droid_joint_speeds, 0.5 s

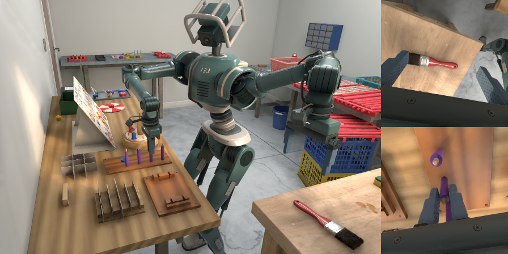R joints 88 2 -99 91 -92 81 -86, 387 73 66, 0 0 -100, -8 -100 0, 17. L joints 40 125 -47 81 -64 92 147, 197 670 285, 0 0 -100, 0 -100 0, 110. Torso joints 411. Base. Camera 776 1058 642, -47 -79 -40, -87 50 3

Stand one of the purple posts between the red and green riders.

[0.03, 0.01, 0.03, 0.01, 0.03, 0.03, 0.00, 1.00, 0.00, 0.00, 0.00, 0.00, 0.00, 0.00, 0.00, 0.00, 0.000, 0.000, 0.000, 0.000]
